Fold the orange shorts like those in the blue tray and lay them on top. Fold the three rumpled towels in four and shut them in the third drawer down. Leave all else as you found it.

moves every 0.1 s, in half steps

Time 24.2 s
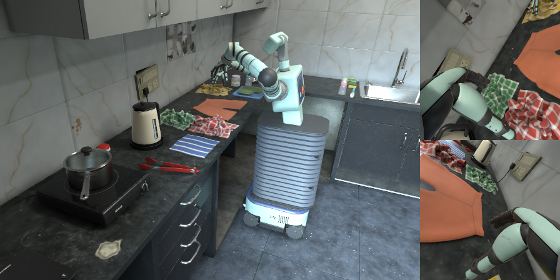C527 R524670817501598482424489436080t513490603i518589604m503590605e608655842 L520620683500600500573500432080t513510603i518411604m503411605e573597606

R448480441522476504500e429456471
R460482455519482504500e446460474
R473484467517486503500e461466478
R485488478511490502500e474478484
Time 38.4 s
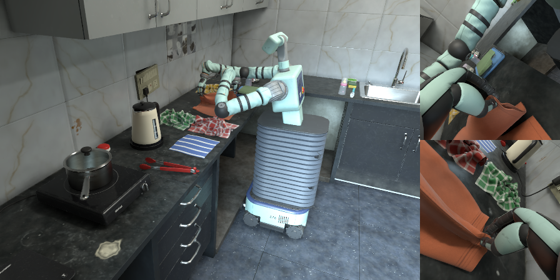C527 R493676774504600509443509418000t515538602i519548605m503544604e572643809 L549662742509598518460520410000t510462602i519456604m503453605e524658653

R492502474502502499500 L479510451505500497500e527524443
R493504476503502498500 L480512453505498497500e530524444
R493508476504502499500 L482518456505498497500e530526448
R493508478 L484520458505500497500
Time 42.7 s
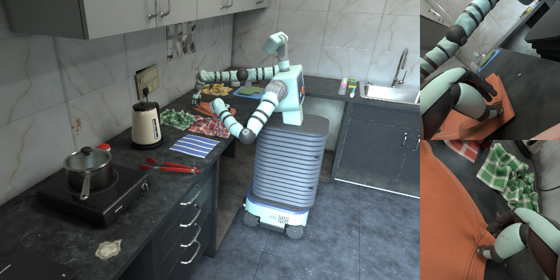C527 R485690759509598519441521422018t513524605i518555606m503555605e565641783 L536690713519591538466542416018t513476605i518445605m504446605e557682622

R506494498498500501500t500498500i500502500m500502500 L502494499t500502500i500499500m500498500
R506492498495502503500t500496500i500503500m500504500 L502494496496500501500t500503500i500497500m500497500
R505492497493504504500t500498500m500501500 L500492493494500502500
R504490495491506504500t500498500i500502500m500502500 L498490489493500504500t500502500i500497500m500498500
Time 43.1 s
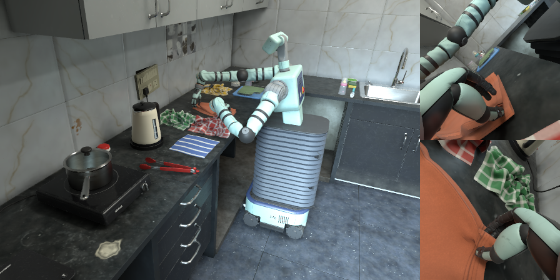C527 R485690758508599515439517423024t513521605i518558606m503558605e565642786 L535689711518592535466539415024t513479605i518442606m504442605e556680621

R503488491491506504500t500498500 L495488486493500504500t500502500
R503488491492506506500i500501500m500502500 L496488483492500503500t500502500m500498500
R503488491492504506500t500498500i500502500 L495488482492500503500t500502500i500499500
R503486493492504506500 L493486483493500504500
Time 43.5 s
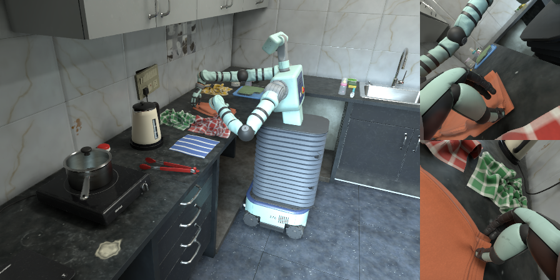C527 R485687755504600509435509424028t512519605i518560606m503560605e566644790 L534687707516594530465533413028t512481605i518440606m503440605e555676618

R505484497492506503500t500498500i500502500m500502500 L494484485493498504500t500502500i500498500m500498500
R507482500492512503500 L497480485489494505500
R508480504495520503500t500498500i500501500 L498476487486490505500t500502500m500498500
R510478508498524504500i500501500m500501500 L499470488485486506500i500499500
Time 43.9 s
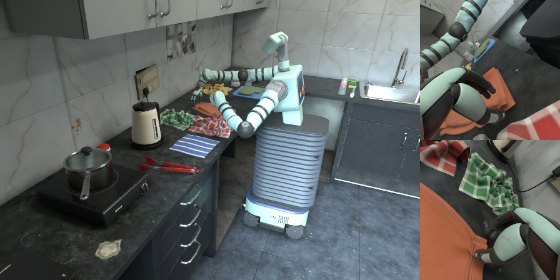C527 R485684755502600504426505432031t512517605i518561606m503561605e568646795 L532683704511597522469524408031t512483605i518439606m503438605e553669615

R511476509497524502500t500498500i500502500m500502500 L499464488485486506500t500502500i500498500m500498500
R512474511497522502500e507490532 L498460489485486506500e482456491
R513472513497522502500t500498500i500502500 L497458488483486504500t500502500i500498500e481452493
R513472513497524502500m500502500 L497456488483488504500t501502500m500499500
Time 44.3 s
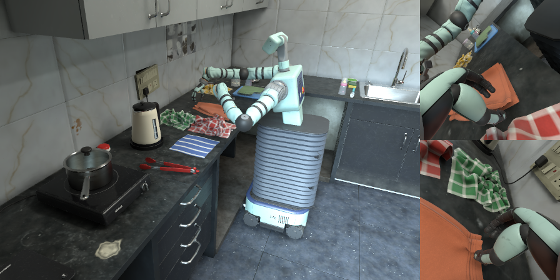C527 R487679757501600502415502447035t512516605i518563606m503563605e570644803 L531674700505599510479511403035t512484605i518437606m503437605e550658612

R513472513497524502500t500498500i500502500 L498454489486488505500i500498500m500498500
R512476514497522502500t501498500m500502500 L499458488486486505500t500502500
R511480512498522501500i500502500 L497460488486486505500t500502500i500498500m500498500
R510484510498528501500t500498500m500501500 L494462487491484504500
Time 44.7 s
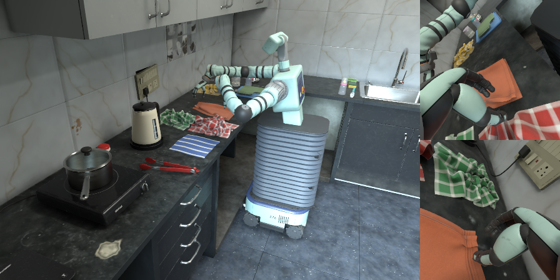C527 R489675760500600500407500464039t513514605i518565606m503565605e572642809 L529666697500600500489500401039t513486605i518435606m503435605e548645610

R507484510498532501500t500498500i500502500m500502500 L495464486497480502500
R507484510500532500500 L494466485500478500500t500501500
R507486507500532500500t500498500i500502500 L493466486500478500500t500501500i500499500m500499500
R508488509500534500500 L493468486500478500500
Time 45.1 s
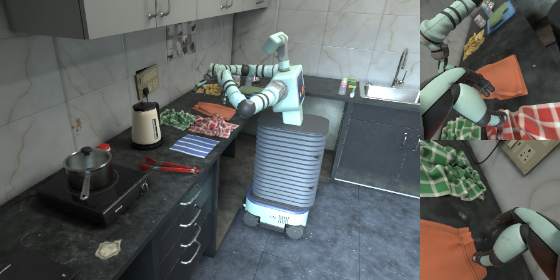C527 R490672762499600499401499488042t513512605i518567606m503567605e572639810 L527658694500600500506500400041t513487605i518434606m503434605e551637607

R507488510500534500500t500498500m500501500 L493468486500478500500t500501500
R507488510500534500500i500501500 L490468485500478500500
R508490509499534498500t500498500i500501500m500502500 L490468485500478500500t500501500i500499500m500499500
R507490507500532500500t500499500i500501500 L492468484500478500500
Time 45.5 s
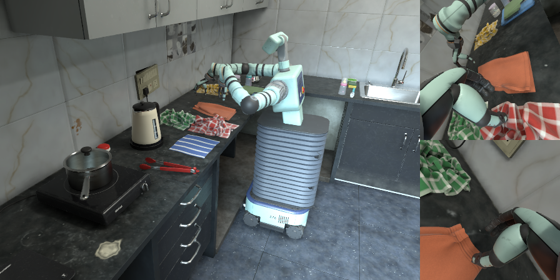C527 R491670764500600499401500515045t512510605i518568606m503568605e571636809 L524652691501600500523500403042t512488605i518433606m503433605e554631604

R506490508502532499500t500498500i500502500m500502500 L490468485498478501500t500501500
R507494510502534499500t500499500 L490470485498478501500
R507494507500532500500 L491472487500480500500
R506496505500518500500 L496482493500488500500
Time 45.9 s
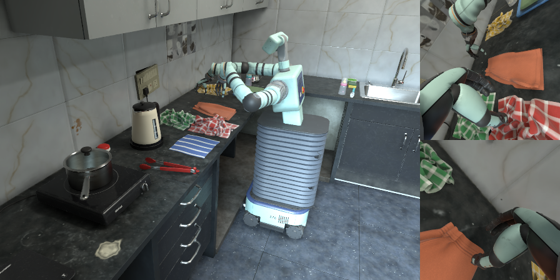C527 R492670765500600499407500538048t512509605i518570606m503570605e570633807 L522646688501600500538500407043t512489605i518433606m503433605e557628603

L501492497
hold
R503496501
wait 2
R504496502
hold
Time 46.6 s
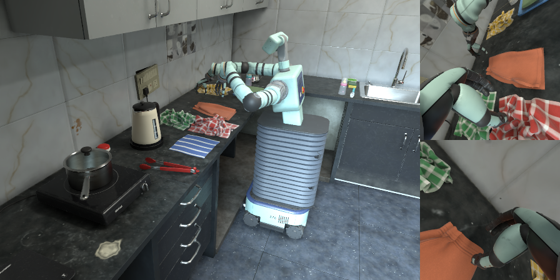C527 R492670765500600500408500538048t512509605i518570606m503570605e570633806 L522646687501600500538500408043t512489605i518433606m503433605e557627603

R504498502
hold
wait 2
R497512499499502498500i500499500
R489526498498504497500t500501500i500501500
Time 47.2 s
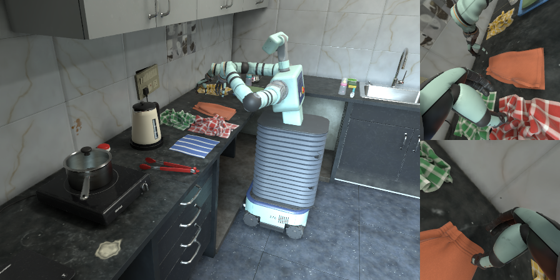C527 R491671765501600499408501539048t512509605i518570606m503570605e570634806 L522646688500600500538500408043t512489605i518433606m503433605e557627603

R488530496498502497500i500499500m500499500
R489530498499502496500
R491528497t500504500i500497500m500498500
R493526497498502497500t500501500i500499500
